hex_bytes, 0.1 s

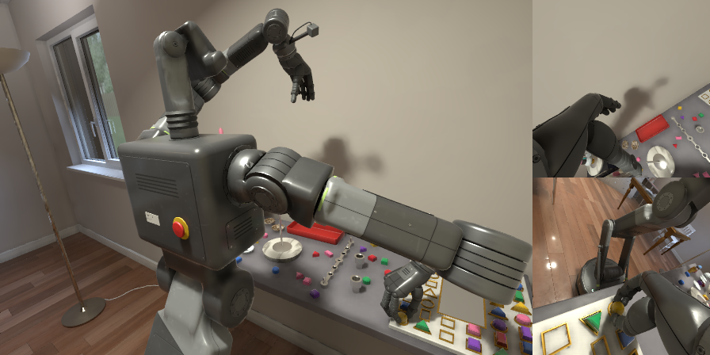R 303 574 566, 0 100 0, -100 0 -10, 18, tips 15 30 124, 24 62 125, 6 63 125, -10 43 56, -22 42 51. L 116 17 900, 0 100 0, -58 0 -81, 96, tips 15 12 123, 21 -106 124, 4 -106 125, -13 -107 122, -28 -104 102. Base. Camera 608, -3 29 96, 100 9 0

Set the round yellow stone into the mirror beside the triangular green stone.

800800800800800800F818037E280C805819808801816800800800800800800800800800800800800800000800800800800800800800800800800800800800800800800800800
